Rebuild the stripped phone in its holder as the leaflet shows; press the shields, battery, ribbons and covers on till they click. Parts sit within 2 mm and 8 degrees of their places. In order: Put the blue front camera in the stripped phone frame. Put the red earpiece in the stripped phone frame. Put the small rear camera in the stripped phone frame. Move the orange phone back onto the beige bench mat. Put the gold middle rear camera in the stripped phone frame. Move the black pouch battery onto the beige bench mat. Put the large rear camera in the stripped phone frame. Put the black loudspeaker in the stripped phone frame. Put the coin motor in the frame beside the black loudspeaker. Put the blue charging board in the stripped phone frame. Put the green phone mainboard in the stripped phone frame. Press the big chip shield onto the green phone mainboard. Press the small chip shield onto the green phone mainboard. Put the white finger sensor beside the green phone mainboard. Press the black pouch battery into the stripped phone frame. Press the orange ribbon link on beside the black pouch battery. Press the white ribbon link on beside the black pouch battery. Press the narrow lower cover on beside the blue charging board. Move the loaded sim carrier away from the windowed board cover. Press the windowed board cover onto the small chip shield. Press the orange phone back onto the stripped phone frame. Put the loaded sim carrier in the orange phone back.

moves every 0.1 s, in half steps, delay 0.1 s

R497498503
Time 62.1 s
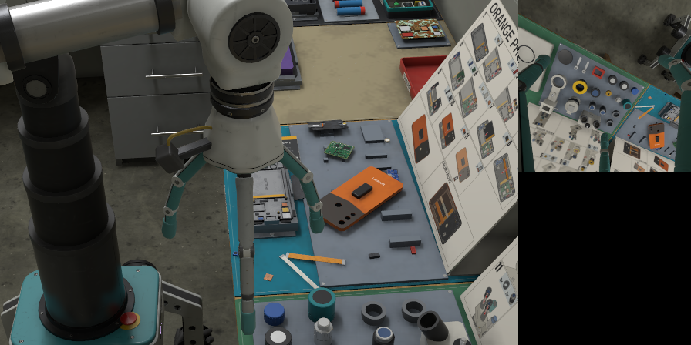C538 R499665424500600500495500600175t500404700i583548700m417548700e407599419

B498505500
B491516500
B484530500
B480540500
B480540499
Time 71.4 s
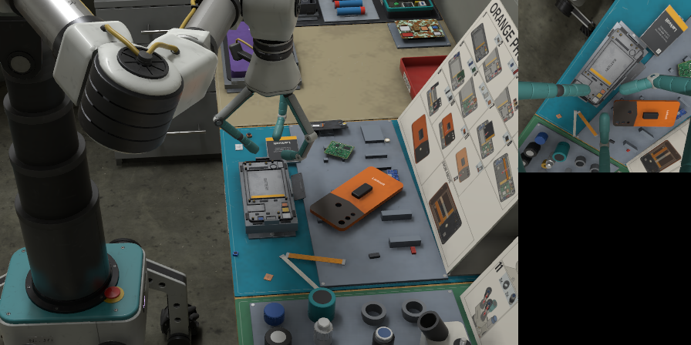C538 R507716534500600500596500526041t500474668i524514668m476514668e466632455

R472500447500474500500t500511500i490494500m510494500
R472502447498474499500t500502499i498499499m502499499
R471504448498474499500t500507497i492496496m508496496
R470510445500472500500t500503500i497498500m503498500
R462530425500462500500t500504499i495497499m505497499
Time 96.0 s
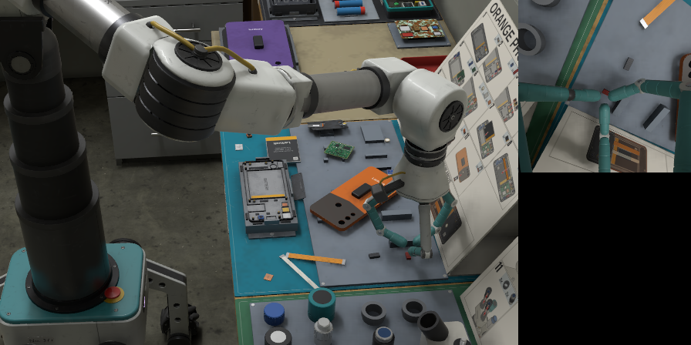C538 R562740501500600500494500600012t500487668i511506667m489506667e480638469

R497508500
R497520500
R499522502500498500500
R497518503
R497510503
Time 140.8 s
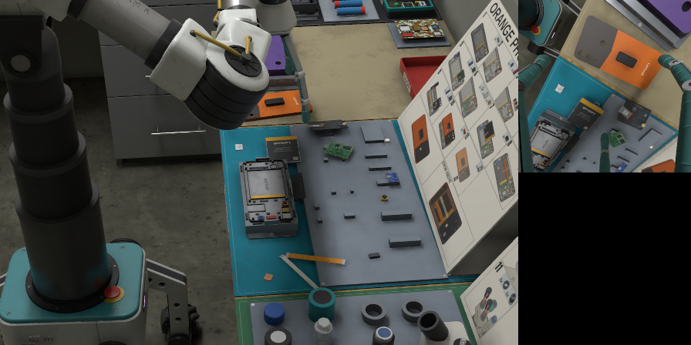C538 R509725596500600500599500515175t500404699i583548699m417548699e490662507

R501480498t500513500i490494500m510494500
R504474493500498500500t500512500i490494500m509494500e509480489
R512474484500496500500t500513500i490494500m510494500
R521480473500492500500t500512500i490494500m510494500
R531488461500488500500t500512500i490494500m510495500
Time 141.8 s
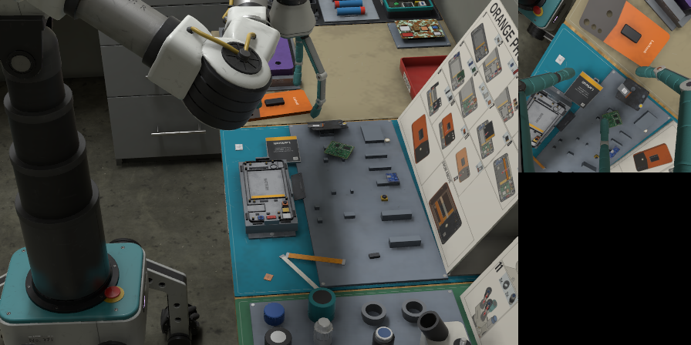C538 R518720585500600500596500526103t500444699i551529700m449530700e491655498

R549498440500474500500t500512493i489494500m510494500
R549498440500472500500t500512482i489494489m510494493
R548496438500472500500t500512472i489494479m510494483
R548498438498470499500t500512477i490494471m510494473
R547498440500470500500t500511487i492495479m510495476
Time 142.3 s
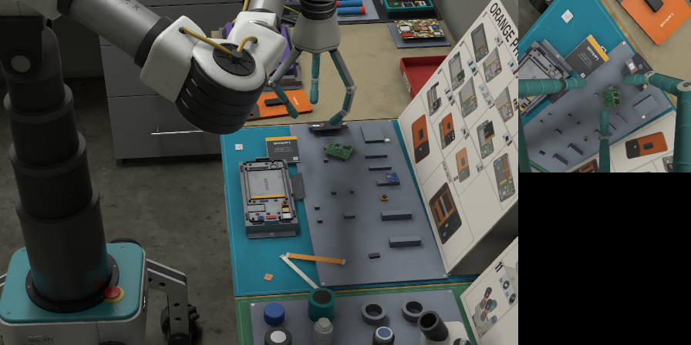C538 R528720572500600500590500544060t500466680i531518688m467519692e489651489

R547498440498470499500t500510496i492495489m509495485
R548498438500470500500t500510499i492496497m509495495
R548498438500470500500t500505500i490495500m508495499
R548498441500470500500t500505500i496498500m505497500e494474474
R549500440498470499500t500503500i496498500m504497500
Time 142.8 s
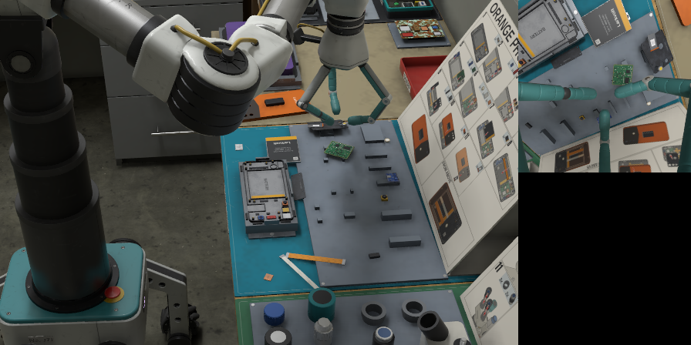C538 R538721560500600500579500562026t500482667i517510667m482510667e487647483

R553506435498468499500t500501499i498499499m502499499
R558518426500466500500t500506497i492495496m508496496
R561542420500464500500t500501500i499499500m501500500
R560574425501462498500t500505498i495497498m506497498
R545590441500466497500t500498502i503502502m498501502
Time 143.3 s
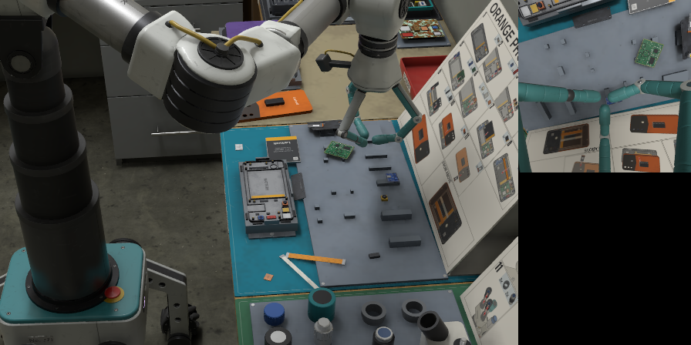C538 R550724546499600500562500578011t500488665i510506665m489506665e486643479

R526588464500474497500i502501502
R512564484498484499500t500497502
R502536494
hold
hold
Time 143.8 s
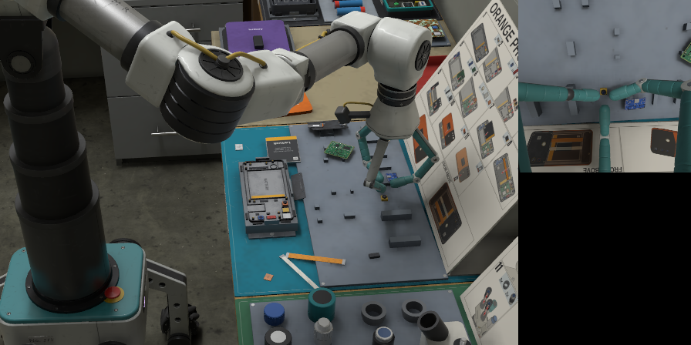C538 R556739538499600500548500588015t500486667i512507668m488507667e486648481

hold
hold
R497510503500498500500
R497520503500496500500
R497524503
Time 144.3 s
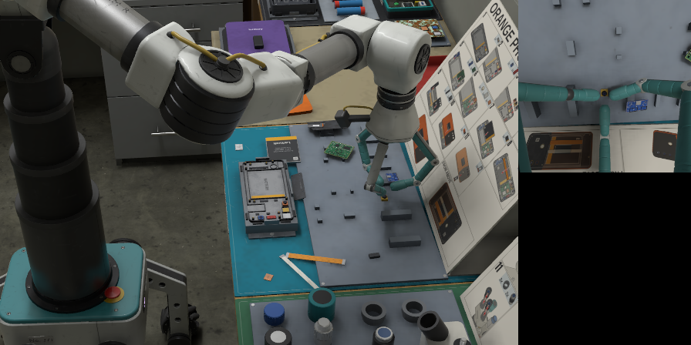C538 R556741537500600500547500588016t500486667i512507668m488507667e485648481

R500518503
R499512502
R499508502
hold
R499502502
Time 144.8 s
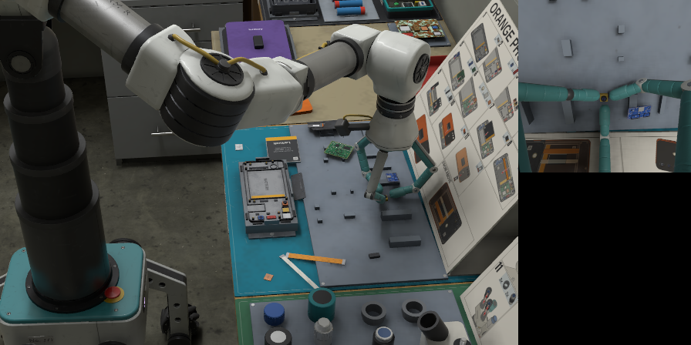C538 R556744538500600500546500589016t500486667i512507668m488507667e485650483

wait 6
R499496502
hold
hold
Rt500505500i496497500m504498501
R497496500
Rt500505500i495497500m504497500
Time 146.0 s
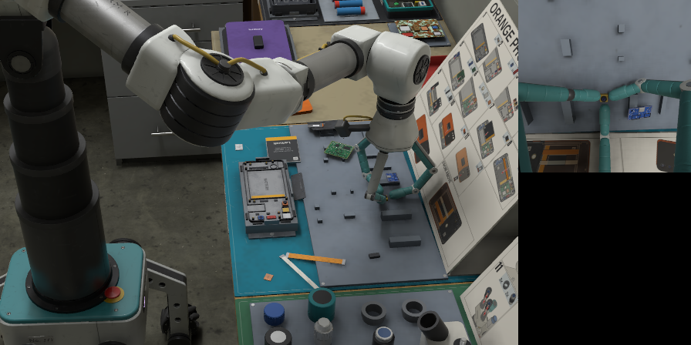C538 R556745538500600500546500589011t500489667i510506668m490506668e485650483

Rt500499500i499500500m504497500
Rt500501499i497499498m503498498
Rt500503498i496498497m504498497
Rm502499497
Rm502499498
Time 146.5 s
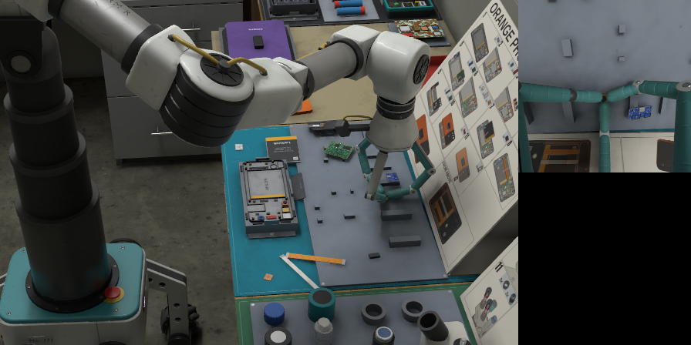C538 R556744537500600500546500589007t500490667i509505668m492505667e485650483

Ri497497498
hold
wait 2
Ri497496497
hold
R499496502
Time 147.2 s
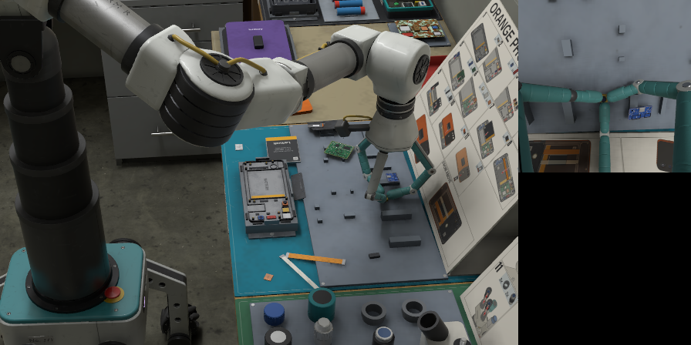C538 R556744537500600500546500589007t500490667i509505668m492505667e485650483

R499494502t500504498
R499492502i496497498m503498499
R497488503
R496474502e501484490
R489456501498504499500i495497497
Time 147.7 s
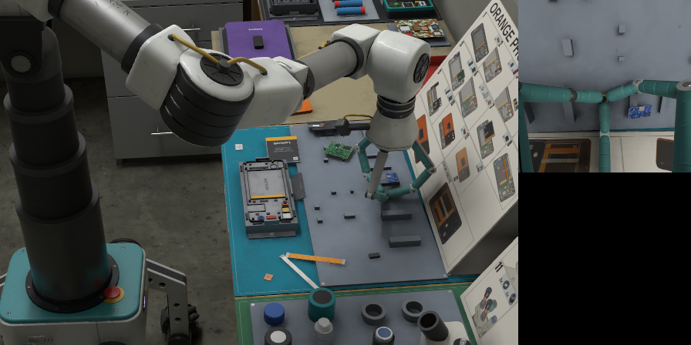C538 R556743537500600500546500589007t500490667i509504668m492505667e485650482

R464442493498524499500
R436438485500550500500
R413452475500578500500t500504497m504498498
R402470473500596500500
R400486472500604500500
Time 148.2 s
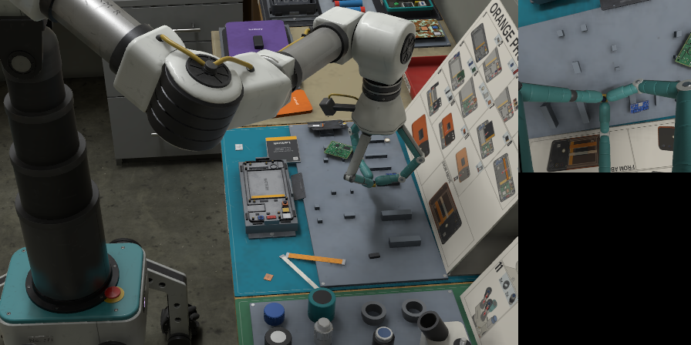C538 R548734535500600500565500576007t500490667i509504668m491505668e481647474

R403494475500608500500e438504441
R403496475500610500500
R405498476500610500500
R400502475502608501500
R402508473502600501500
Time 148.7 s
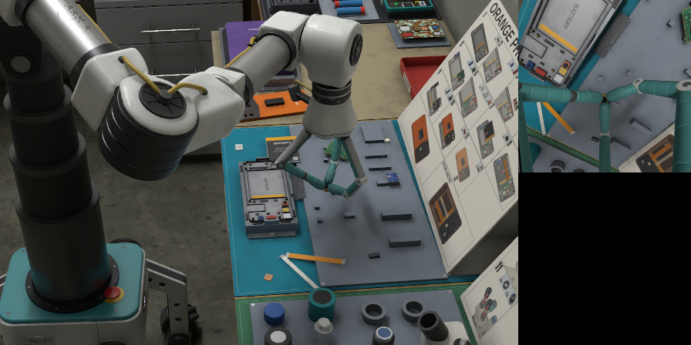C538 R529733529501600500599499511007t500490666i509504668m491505668e468648462

R420522479502580501500
R447532488499556502500
R471530496499530502500
R489516498499514502500
R494506500
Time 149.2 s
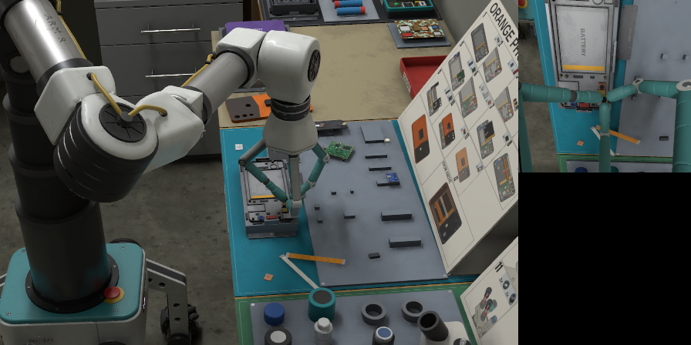C538 R514737525500600500592500460007t500490666i509504668m491505668e458650455

hold
R499498502
hold
R500498503
R499500502
R499502502
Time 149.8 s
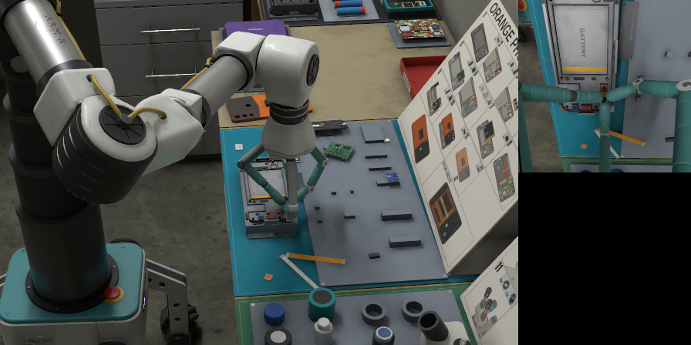C538 R514738525500600500591500458007t500490666i509504668m491505668e457650456

R499504502
R499504502
R499504502
R499504502
R499504502
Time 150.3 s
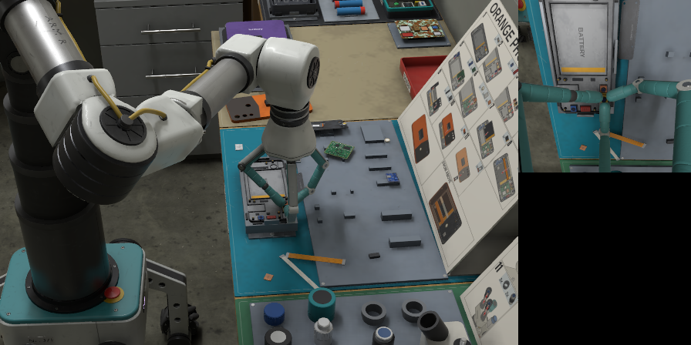C538 R514739525500600500591500458007t500490666i509504668m491505668e457651456

R499504502
R499498502t500503499m504497497
hold
hold
hold
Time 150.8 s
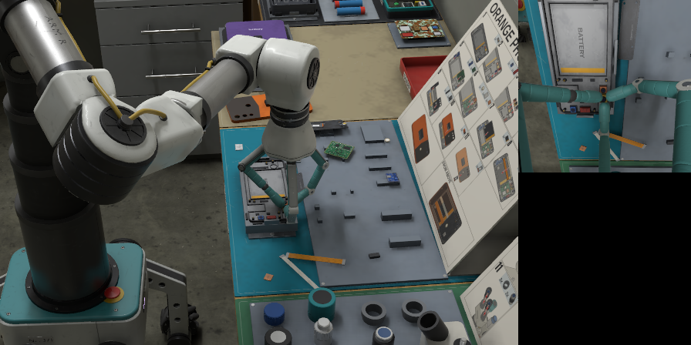C538 R514740525500600500591500458007t500490667i509504667m492505667e457651456

hold
hold
Ri498500499m503498499
R499498502501498498500t500503499m502499500
R500498503501492498500
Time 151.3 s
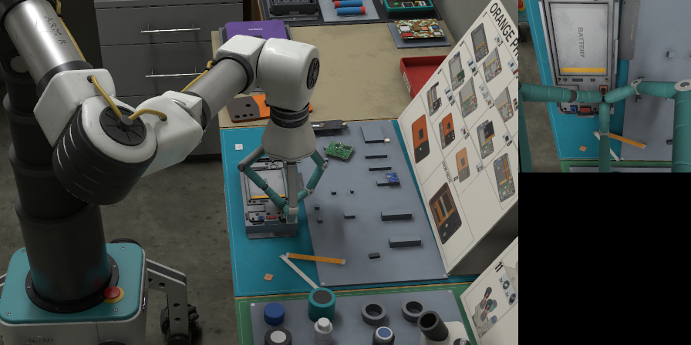C538 R514740525500600500591500458005t500490667i507503666m492504667e457651456

R500500503500496500500m502499499
R502500501500502500500t500504498i499498499m503498498
R500502500500510500500i498498499
R498500499500514500500
R497500500500504500500
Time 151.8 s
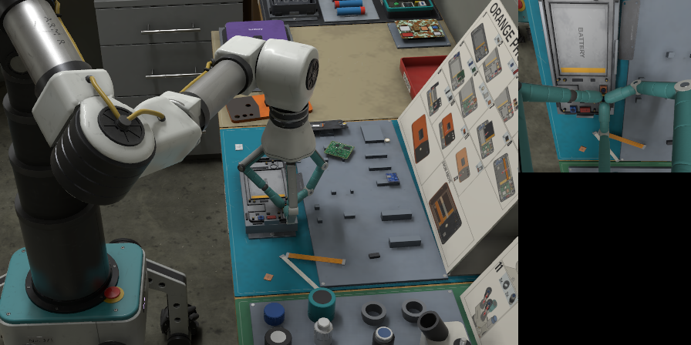C538 R514740525500600500591500458005t500490667i507503666m492505667e457651456

R497500500499492502500
hold
R497500503497496500500
R497500503498506499500
R499500504500512500500
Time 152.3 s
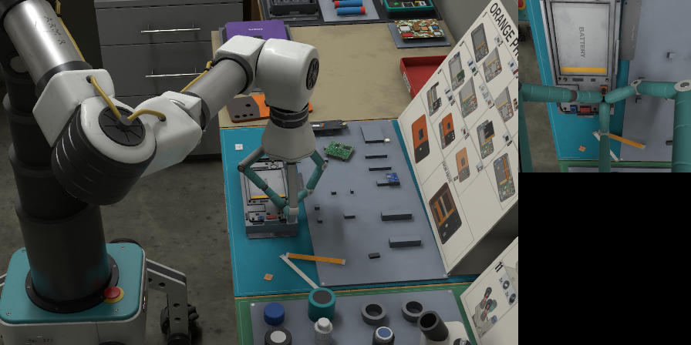C538 R514740525500600500591500459005t500490667i507503666m492505667e457651456

R499500504500508500500
R499500502500500500500
R499500502500494500500
hold
Ri498497498
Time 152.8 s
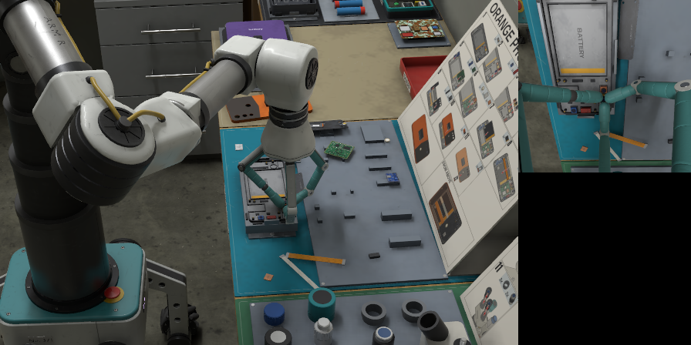C538 R514740525500600500590500457005t500490667i507503666m492505667e457651456

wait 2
Rt500502499i499498499m502499499
Rt500501500i499500500m501500500
Rt500499500i500501500m499500500
Rt500498500i501501500m498501500
Rt500497500i502502500
Rm498501500
Ri502501500
R499496502
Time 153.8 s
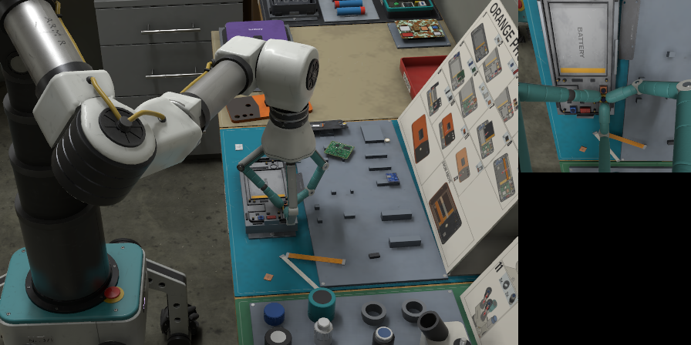C538 R514740525500600500591500458010t500488667i508504666m490506667e457651456

R499492502
R499488502i501500501
R499482502i502501501
R499474502
R499470502t500500501i501501501
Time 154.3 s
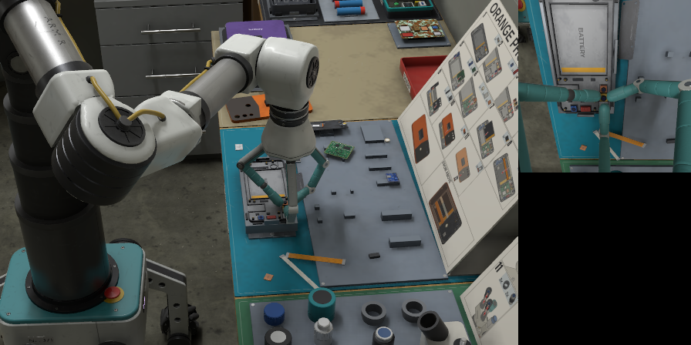C538 R514738525500600500591500458012t500487667i511505667m489506667e457651455

R499476502i500501501
hold
hold
hold
R499476502
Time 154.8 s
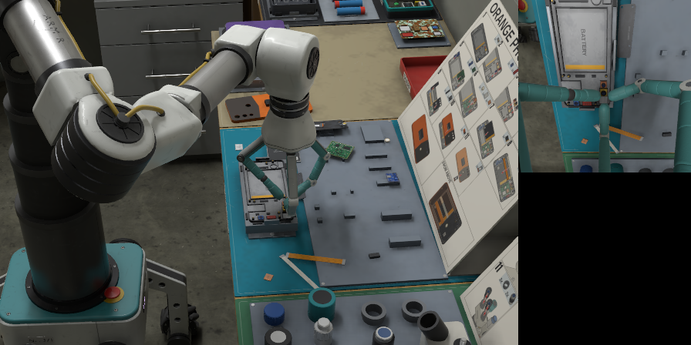C538 R514735525500600500591500458013t500487668i511506667m489506667e457650455

R499456502
R499440502
R497440503
R497454503
hold
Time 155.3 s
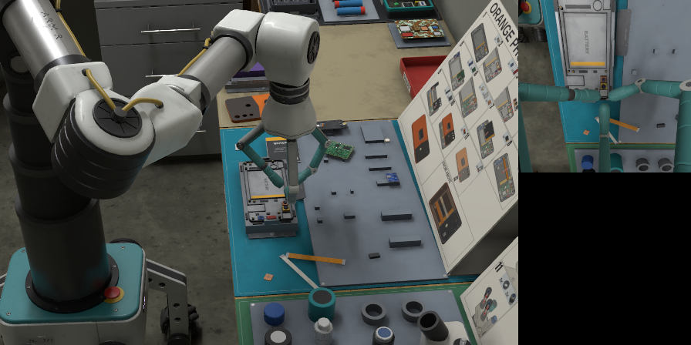C538 R514728525500600500591500458013t500487668i511506668m489506667e457647454

hold
hold
hold
Rt500499501i501501501m499501501
Rt500490511i508505511m492505511
Rt500464527i529517527m470517527
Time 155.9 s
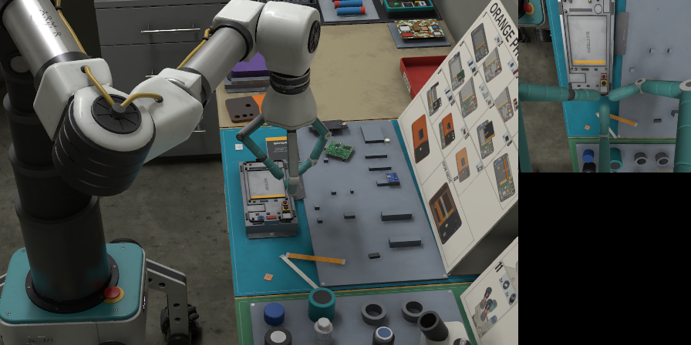C538 R514725525500600500591500458013t500487668i511506668m489506668e458646454

Rt500437529i554531530m446531530
Rt500438518i560534518m440535518
Rm461523504
Rt500481499i518510498m483510498
hold
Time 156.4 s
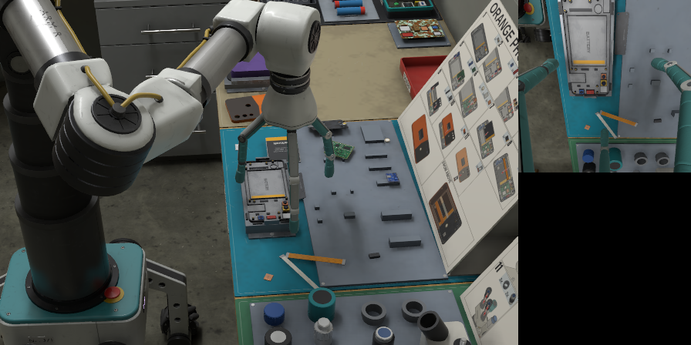C538 R514725525500600500591500458168t500412701i579546701m421546700e458646454

hold
R499492502t500502500i498499500m502499500
R499486502t500509500i493496500m508496500
R499478504500502500500t500511500i489494500m511494500
R496476510t500511500i490495500m510494500
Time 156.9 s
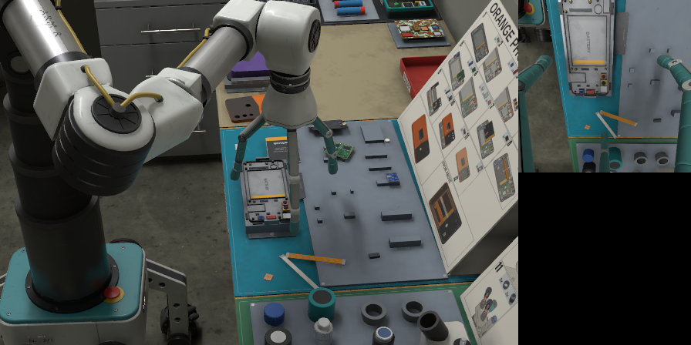C538 R514724525500600500591500458171t500408700i580546700m421546700e458646454

R497476521500506500500t500511500i490495500m510494500
R497482534500510500500t500511500i490494500m510494500
R498488546501516498500t500510500i490494500m510494500
R497494556501522498500t500511500i490494500m510494500
R497496561501528498500t500511500i490494500m510494500e529520530
